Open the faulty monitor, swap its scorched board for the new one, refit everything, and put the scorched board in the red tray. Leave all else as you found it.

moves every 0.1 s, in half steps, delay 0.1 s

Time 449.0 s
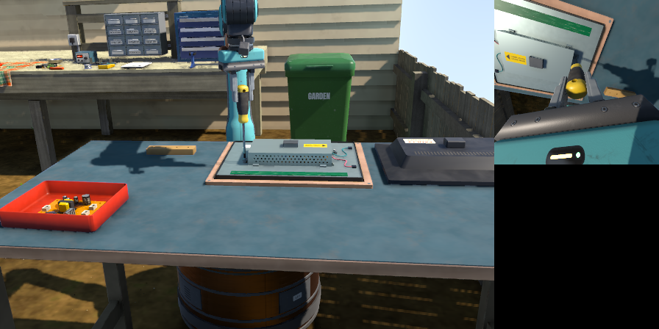C519 R494562558500600500404500472031

hold
hold
R499494502500492500500
R499488502500478500500
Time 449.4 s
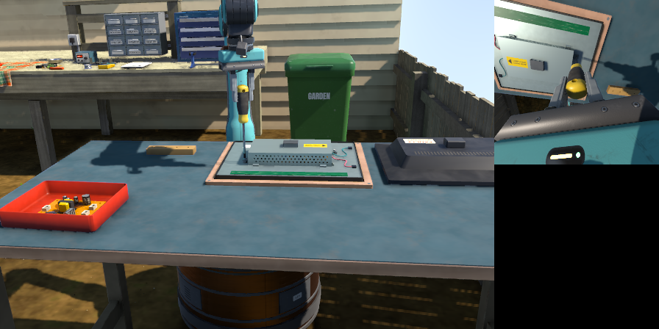C519 R494562558500600500404500474031

R499486502500442500500
R501488503500404500500
R501494503500376500500
R502496504500362500500
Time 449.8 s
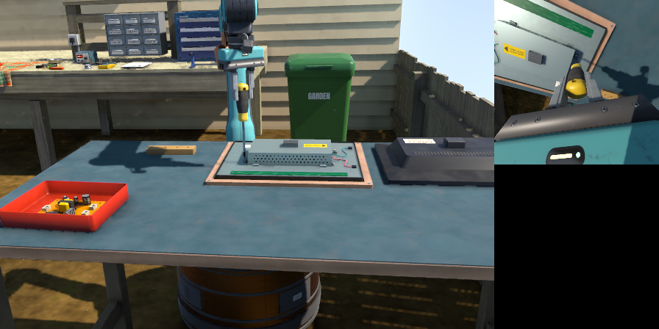C519 R494561558500600500418500443031

R502498504500358500500
R501498504498356501500
R500498504498356501500
R499498504498356501500
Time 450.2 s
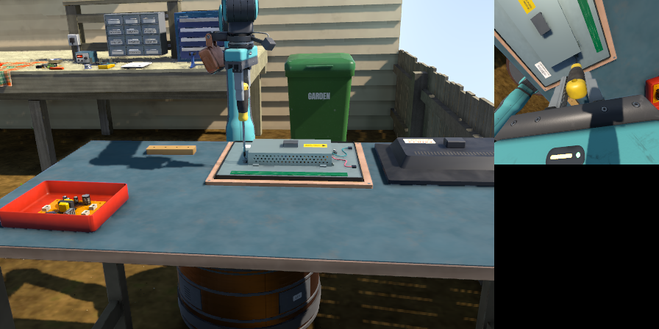C519 R494561558499600500481500402031

R498498504500354500500
R500498504500354500500
R499498504500354500500
R498498503500356500500
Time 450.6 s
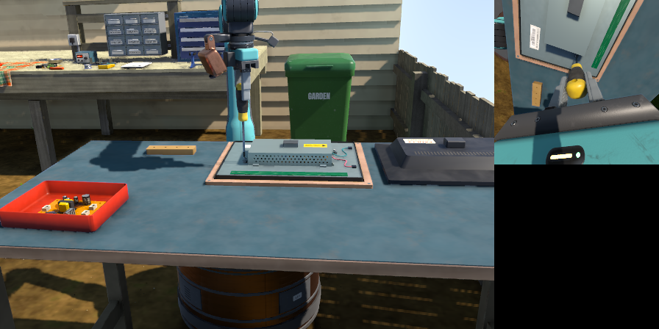C519 R494561559499600499557500418031

R497498503500356500500
R498498504500356500500
R499498503499354498500
R499496502499354498500
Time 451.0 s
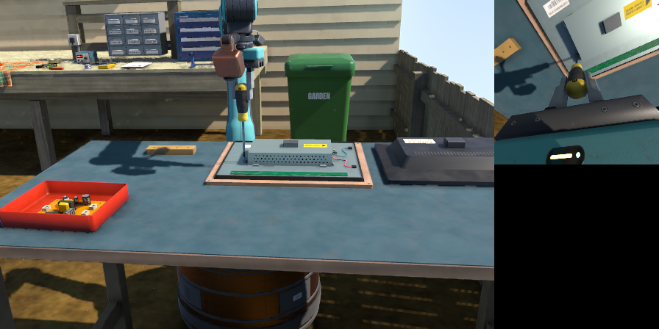C519 R494561559500600499599500483031

R498496502500354498500
R498498502500356500500
R497498501500356500500
R498498499500354500500
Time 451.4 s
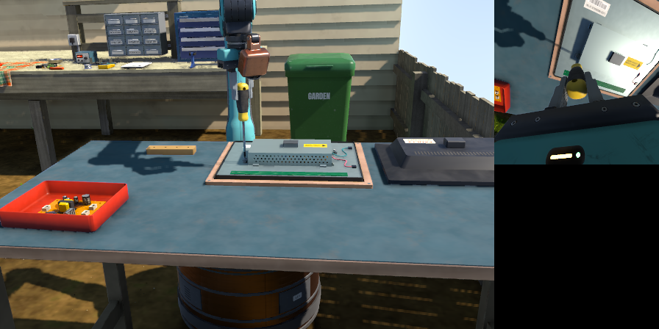C519 R494561559501600500581500559031

R499498499500354500500
R500498500500354500500
R500498500500356500500
R500498500500364500500
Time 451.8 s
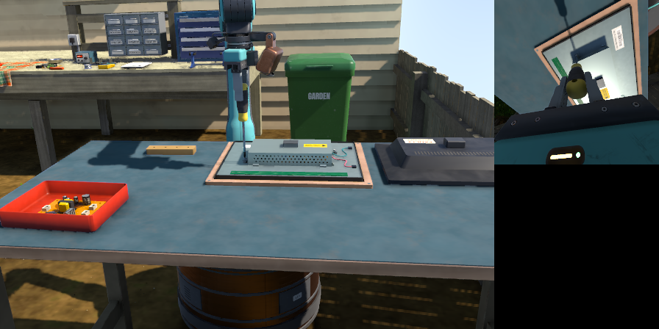C519 R494561559501600500514500599031

R500504500500406500500
R500508502500462500500
R499510504502534501500
R501506504500588500500
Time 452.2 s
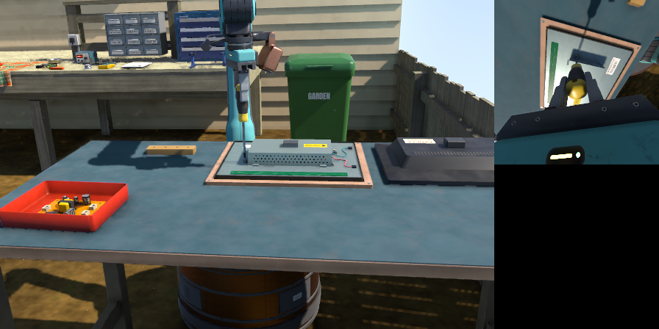C519 R494562558501600501468500595031

R501502504500622500500
R501502504500638500500
R500502504500644500500
R501502504500646500500
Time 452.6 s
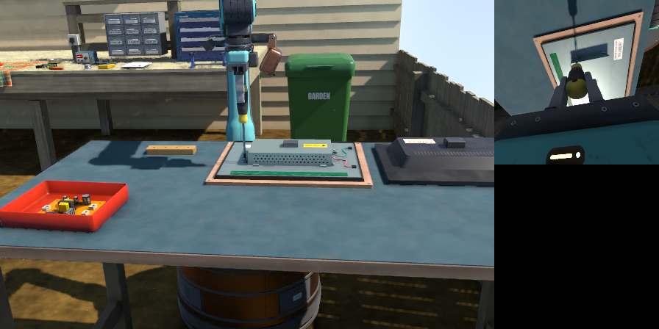C519 R494562559501600500530500595031

R502502504500646500500
R502502503500646500500
R503502503500646500500
R503502502500648500500
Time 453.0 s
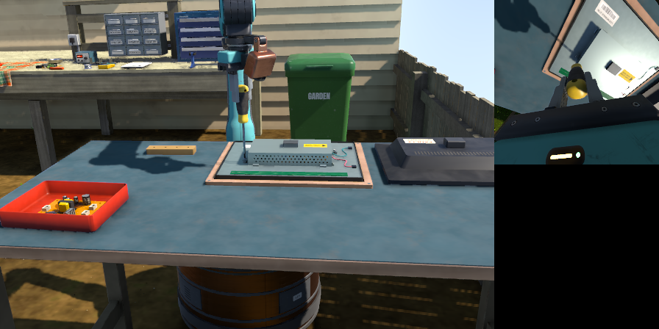C519 R494562559501600500589499545031

R504502501500648500500
R502502502500648500500
R502502502500646500500
R502502501500646500500
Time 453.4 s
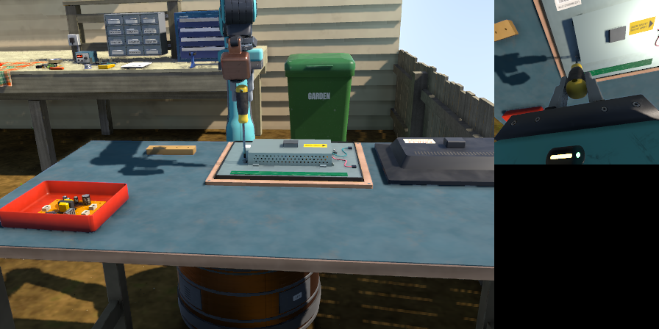C519 R494563559501600500595499467031

R502502499500646500500
R502502499500646500500
R501502499500648500500
R500502500499648502500
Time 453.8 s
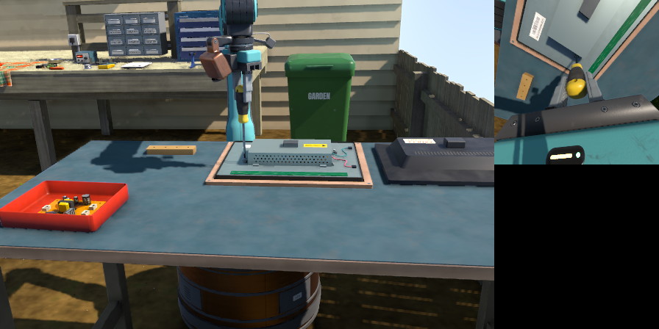C519 R494563559500600500543500410031

R500502500499648502500
R500502500500646502500
R500502500500646500500
R498502501500646500500
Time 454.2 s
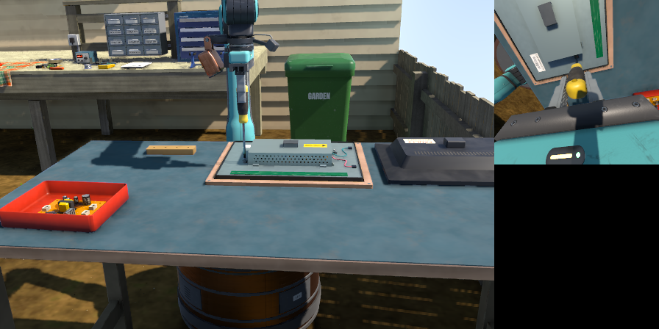C519 R494563558500600500465500406031

R497502499500646500500
R497502500500640500500
R497502500500604500500
R499502502
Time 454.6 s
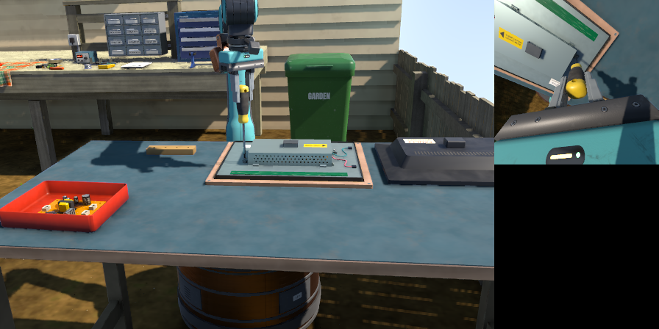C519 R494563558500600500410500457031

hold
hold
hold
hold
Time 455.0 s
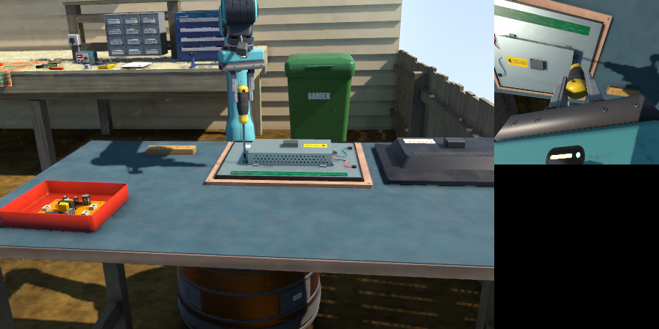C519 R494563558500600500404500473031

R499494502500494500500
R499488502500480500500
R499486502500442500500
R501488503500404500500
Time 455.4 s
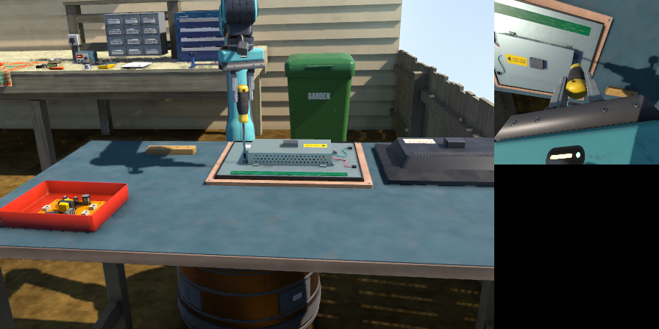C519 R494562558500600500407500463031

R501494503500376500500
R502496504500362500500
R502498504499358502500
R501498504498356501500
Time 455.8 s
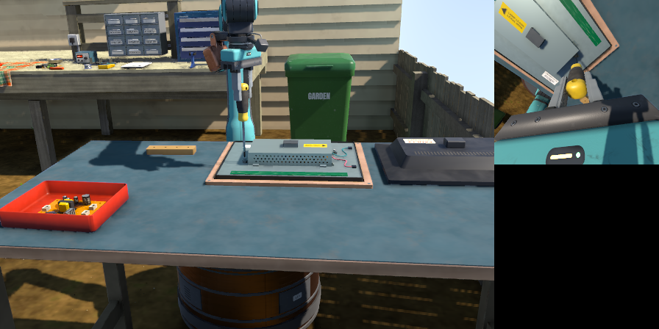C519 R494561558500600500453500412031

R500498504498356501500
R499498504500354500500
R498498504500354500500
R500498504500354500500
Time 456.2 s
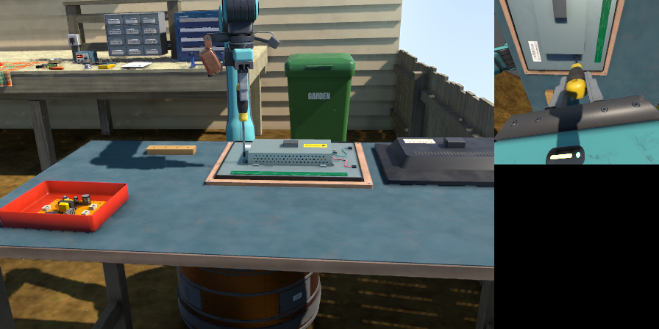C519 R494561559499600500530500405031

R499498504500356500500
R498498503500356500500
R497498503498356499500
R498498504499354498500
